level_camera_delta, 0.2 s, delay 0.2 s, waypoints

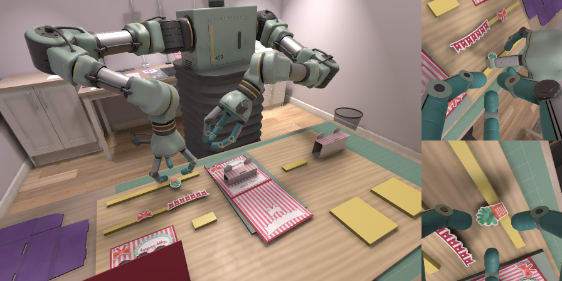R -136 406 475, -1 100 0, 58 0 82, 48, tips 0 -32 133, 27 16 132, -27 16 132. L -18 303 488, -64 71 -29, -65 -70 -30, 16, tips 0 16 147, 14 -8 146, -14 -8 146. Base. Camera 459, -3 53 85, 100 6 0

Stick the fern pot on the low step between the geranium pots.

R500507499500499499500t500500500i500500500m500500500 L501501499500500500501t500500500i501499500m499500500 B500500500
